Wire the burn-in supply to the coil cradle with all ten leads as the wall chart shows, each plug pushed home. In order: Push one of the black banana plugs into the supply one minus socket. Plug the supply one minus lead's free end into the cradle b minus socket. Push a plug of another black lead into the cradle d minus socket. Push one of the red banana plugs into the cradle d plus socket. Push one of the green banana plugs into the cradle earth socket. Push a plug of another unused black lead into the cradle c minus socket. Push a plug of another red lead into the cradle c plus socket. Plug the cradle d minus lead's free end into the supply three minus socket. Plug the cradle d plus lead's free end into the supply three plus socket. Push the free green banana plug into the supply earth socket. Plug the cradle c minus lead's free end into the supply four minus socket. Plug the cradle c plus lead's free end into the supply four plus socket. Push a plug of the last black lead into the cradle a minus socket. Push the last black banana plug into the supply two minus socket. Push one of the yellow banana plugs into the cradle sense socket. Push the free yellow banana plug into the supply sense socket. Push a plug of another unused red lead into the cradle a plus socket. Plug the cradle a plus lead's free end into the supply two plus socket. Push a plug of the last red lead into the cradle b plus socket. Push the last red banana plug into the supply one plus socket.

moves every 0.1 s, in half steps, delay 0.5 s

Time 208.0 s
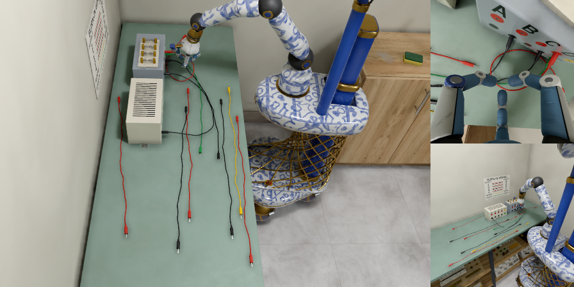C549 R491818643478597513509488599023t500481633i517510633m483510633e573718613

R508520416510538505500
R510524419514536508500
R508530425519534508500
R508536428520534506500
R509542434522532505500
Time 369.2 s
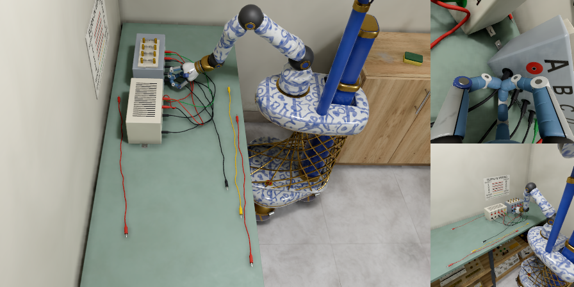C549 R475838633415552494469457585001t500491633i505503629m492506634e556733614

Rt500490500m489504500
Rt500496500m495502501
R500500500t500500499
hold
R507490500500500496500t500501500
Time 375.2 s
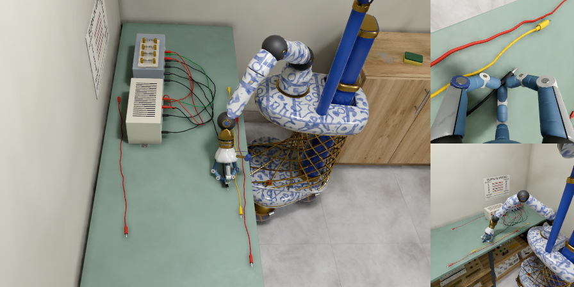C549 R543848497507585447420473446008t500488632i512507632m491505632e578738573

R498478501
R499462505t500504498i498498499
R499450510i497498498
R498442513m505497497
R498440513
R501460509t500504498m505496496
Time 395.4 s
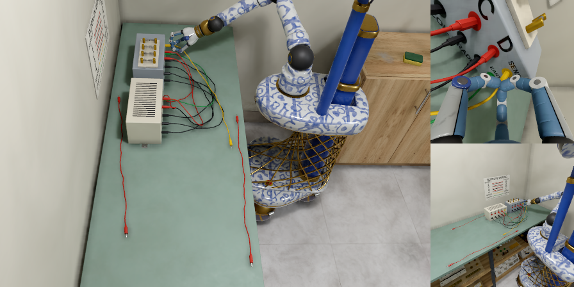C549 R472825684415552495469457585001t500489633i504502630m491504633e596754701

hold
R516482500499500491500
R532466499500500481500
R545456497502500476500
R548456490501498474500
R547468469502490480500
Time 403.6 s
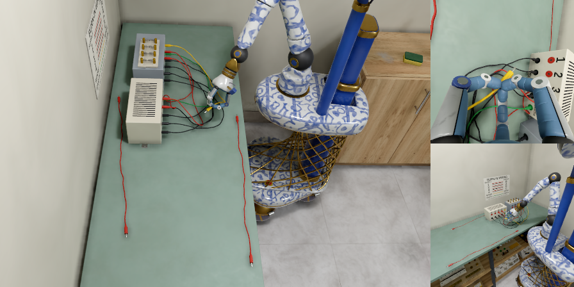C549 R523820575458578454410469530002t500490632i505503630m491506632e587711644

R461500535499540505500
R460500534499540505500
R460500534500538504500
R458500535500532504500
R455502534500524504500
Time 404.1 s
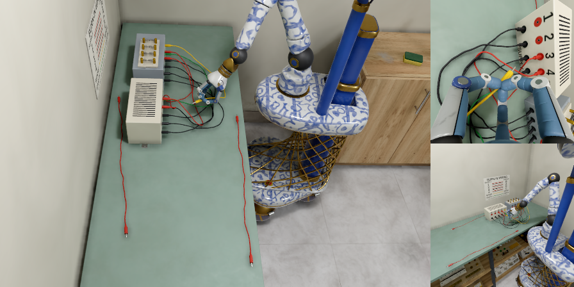C549 R511820586440575472429467562002t500490632i505503630m491506633e584713645

R448510529499516503500i497498498m506496495
R442516523t500505497m506496496e459532518
R443520513m506496495e457536519
R450520507t500506496i496498497m507495494e459534513
R466516502m508495494
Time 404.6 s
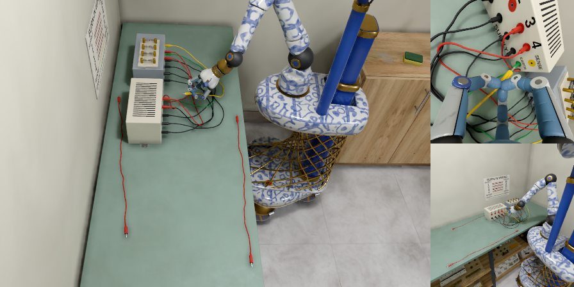C549 R500820595432573491453466581002t500490633i505503630m491506633e579715643

R486506499
R497500499501500502500t500505497i497498498m507495495
R500498500t500504497i498498499m505496496
hold
R494498501501502497500
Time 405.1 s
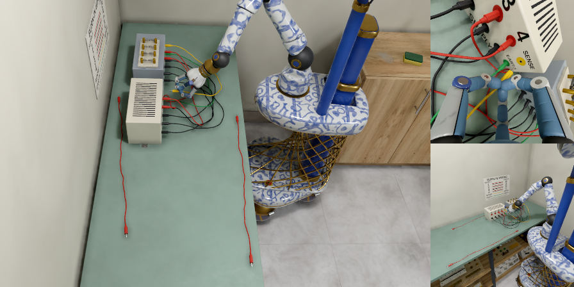C549 R486825601431572496459466584002t500490633i505503630m491506633e569723647

R483496503501508495500
R478496502500508496500
R479498501
R487498498
hold
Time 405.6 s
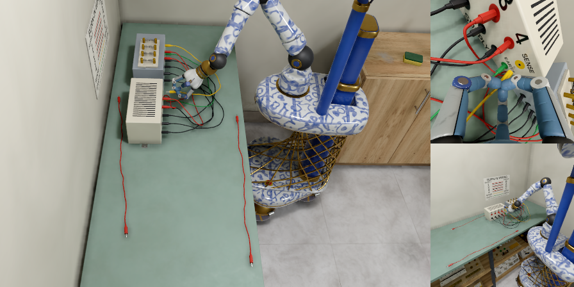C549 R484826601430572496459465584002t500490633i505503630m491506633e567724647

hold
R498500501
hold
R499502503501500509500t500507495i494496496m509494493
R499502503501498521500t500511492i489494491m514491488
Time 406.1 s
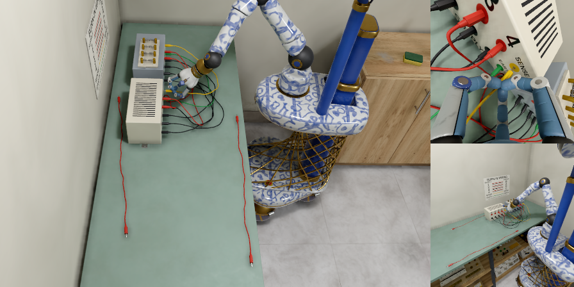C549 R480825601432574499462466586002t500490633i505503630m491506633e566725644

R499502503500496531500
R498502501497494534500
R494502501497494530500t500512492i489494491m515491488
R490500499498496520500t500513491i487493489m517490486
R486500499t500514489i486492487m518489483
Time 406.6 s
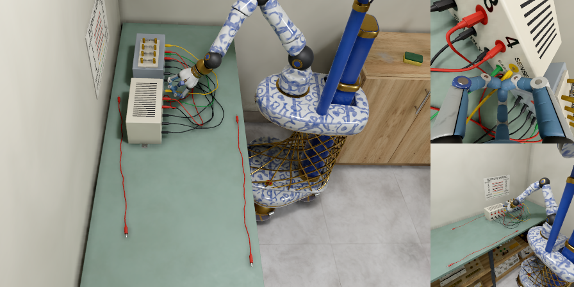C549 R480825601431572499462465586002t500490633i505503630m491506633e565725645

R484500500500500504500t500515488i485491486m519488482
R479498501
R474500499
R477500500
hold
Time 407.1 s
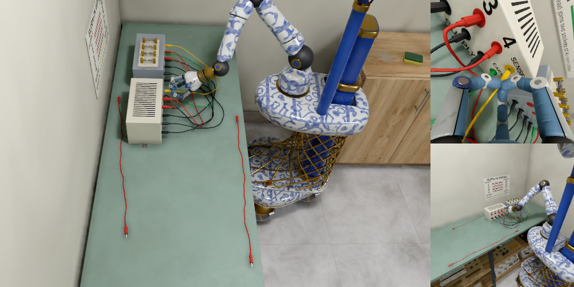C549 R479825601415553495468458585001t500490633i504503630m491506633e561732652

hold
R497500502t500515489i486492487m519489483
R507500503t500509493i492496493m513493489
R509500504t500498498i504502500m501499496
Rt500491500i512507502m493504499
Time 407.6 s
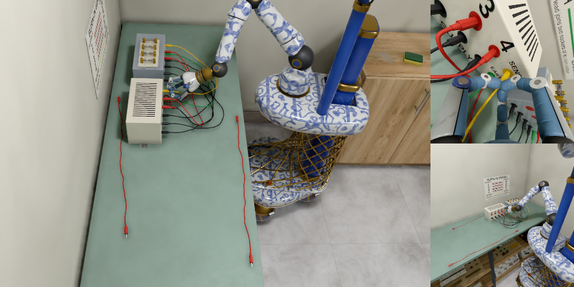C549 R477825601415552495469457585001t500490633i504502630m491505633e560734652

Rt500490501i512507503m491504500
Rt500492501m492505502
Rt500498500m496502501
hold
R509490499501500495500
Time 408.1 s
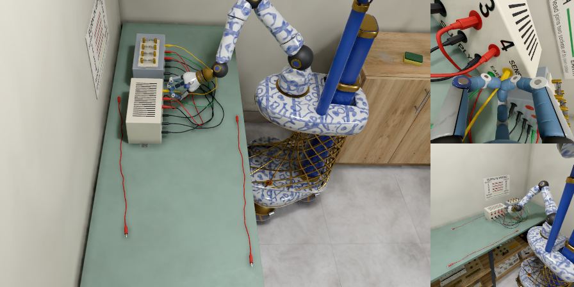C549 R477825601414551495469457585003t500489632i506503630m491505632e560733652

R524472502501500486500e540456490
R543458502501500478500e565432477
R558452500502502473500m501500500e584418457
R564462490501512474500e575428443
R562478479499526482500
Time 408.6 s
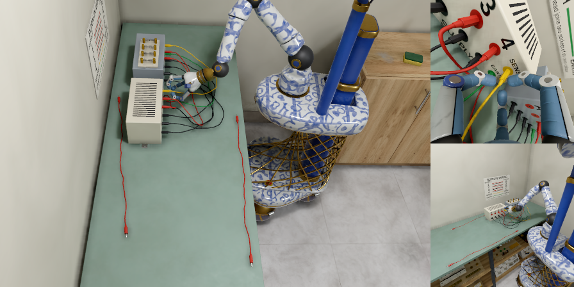C549 R478825601414551495469457585023t500480633i516509633m483510633e560733652

R560496476500536488500
R560504476499538491500
R560508476499540491500
R558514477499540491500
R556520476499540491500
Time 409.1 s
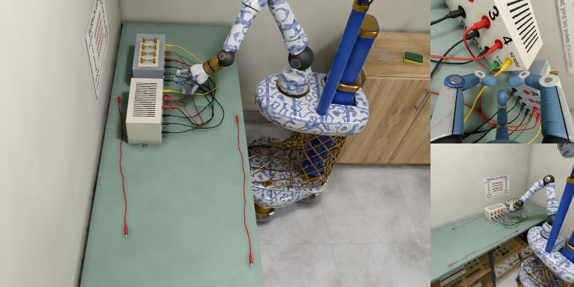C549 R490816601425566498465462586023t500481633i517509633m483510633e576717644

R555522479500540493500
R555524479500540493500e461526465
R554524477498540492500e462528467
R554524477496540493500e466528467
R554522477497540495500
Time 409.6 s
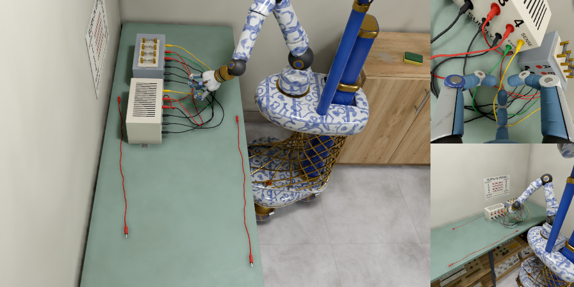C549 R506817595433572521492466594022t500481633i517509633m484510633e577715632

R555522479496540493500
R555522479496540493500
R552520478495540496500
R552518478495538496500
R555518479494538494500
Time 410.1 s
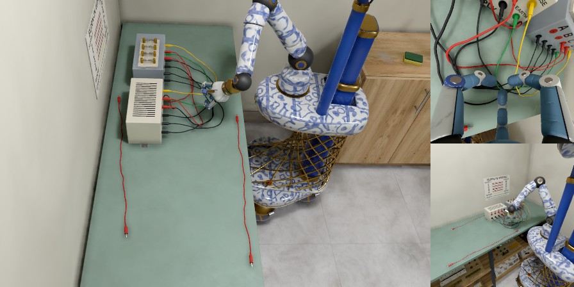C549 R520823590449576540524468592022t500481633i517509633m484510633e568721623

R555518479494538494500
R553518480495540496500
R553518480493540497500
R553516480493538497500e488516488
R550514482495534499500e490512492
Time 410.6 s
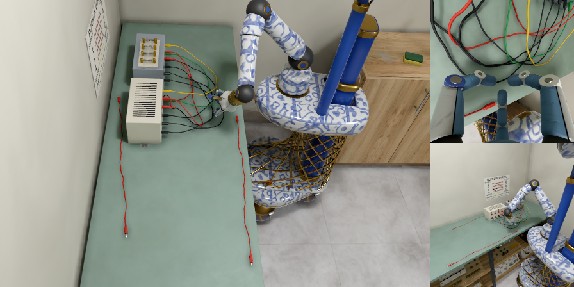C549 R535829584469580551554470579022t500481633i517509633m484510632e563726614

R537510487495526499500
R517504494
hold
R500500500
hold
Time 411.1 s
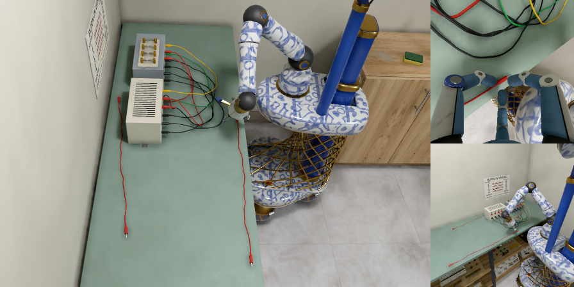C549 R550834579490583554578472557022t500481633i517509633m484510633e560730608

R500512507t500502500i498499500m501499500
R500532519500502500500t500503499i497498498m503498499
R500544523t500502500i498499500m502499500
R501542521500502500500i499499499m501499499
R500536516t500502499i496498498m503498498
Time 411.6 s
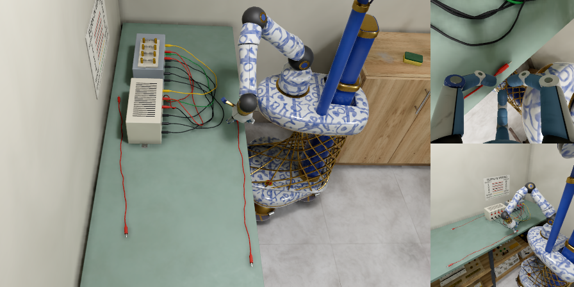C549 R555836577496585553583473548022t500481633i517509633m484510633e559731608

R500530512t500499500i499500500m500500501
R501522509t500502499i498499499m502499499
Rt500501501i500500502m500500502
Rt500500501i499499500m501499500
Rt500502499i497498498m503498498
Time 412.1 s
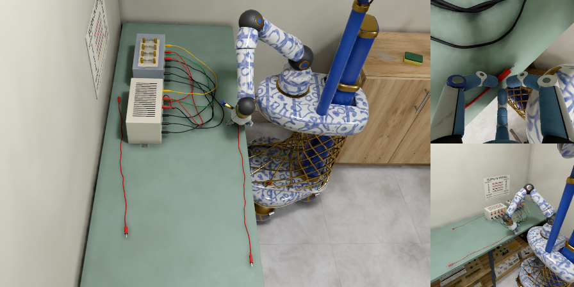C549 R556844582497585553584473547017t500483633i514508632m486508632e557735607

Rt500502499
Rt500502499i496498498m503498498
Rt500501500
Ri498499500
hold
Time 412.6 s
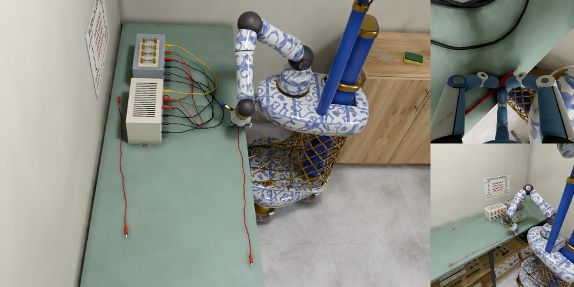C549 R555848583497585553584474547013t500485632i512507631m488507632e555736607

R500502500
R500492500
R500480500
R501462495t500502500i498499500m502499500
R501450490t500501500m501499500
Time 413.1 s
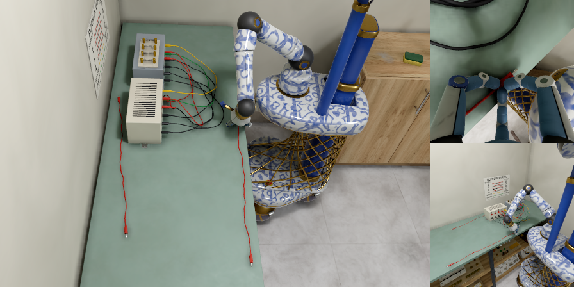C549 R555848583497585553584474547008t500487630i510506629m490506630e555736607

R501442486i500500501
R501442486t500501499i499500500m502499499e519476512
R499462491t500502499i499499500m502498499
R499486498i498499499m503498498
hold
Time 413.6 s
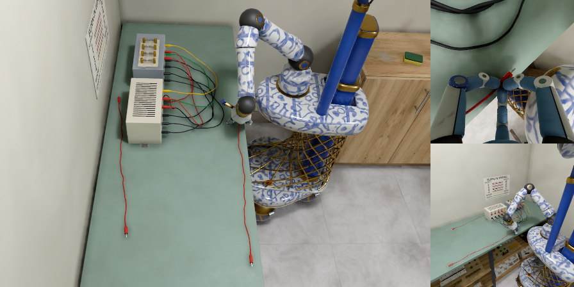C549 R556842582497585553584473547006t500487631i508505630m491506631e557734608

Rt500503499m503497498
Ri499499500
hold
Rt500504498
hold
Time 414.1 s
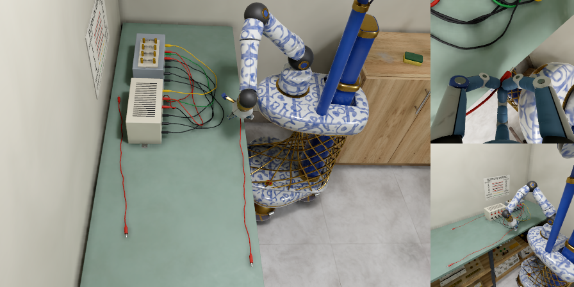C549 R556833580497585553584473547005t500488631i507504630m491506631e561729610

R497496502500496500500
R488482512503486501500
R478468522503474501500
R468460529504466502500m503496497
R462460534505464501500
